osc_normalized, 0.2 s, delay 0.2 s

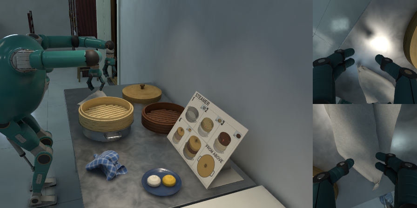R 454 -12 88, 3 3 -100, -85 53 -1, 43, tips 0 -31 145, 12 29 146, -12 29 146. L 587 184 105, -1 -1 -100, 60 -80 0, 42, tips 0 30 145, 12 -29 147, -12 -29 147. Base. Camera 222 -1713 764, 34 84 -42, 94 -35 6

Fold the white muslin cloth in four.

[-0.011, -0.027, -0.001, -0.004, 0.015, -0.045, 0.32, 0.000, 0.000, 0.000, 0.000, 0.000, 0.000, 0.000, 0.000, 0.000, 0.040, -0.030, -0.030, -0.004, 0.012, -0.034, 0.32, 0.000, 0.000, 0.000, 0.000, 0.000, 0.000, 0.000, 0.000, 0.000, 0.000, 0.000, 0.000]
